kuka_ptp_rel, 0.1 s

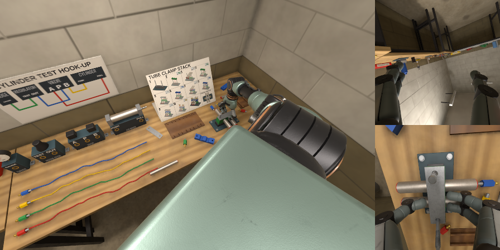R joints 6 52 47 57 -71 -15, 346 -674 73, -1 2 -100, 94 -34 -1, 35, tips 0 -28 130, 12 24 131, -12 24 131. L joints -42 21 104 -74 -51 5, 302 501 134, 63 72 -29, -65 69 30, 126, tips 0 75 145, 12 -74 147, -12 -74 147. Torso joints 932. Base. Head -47 54. Camera 101 -55 824, 40 -43 -81, -73 -68 0

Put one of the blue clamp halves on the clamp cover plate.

R: GRIP(40.7)
R: SET_index({index_x 0.0, index_y -0.2, index_z -1.0})
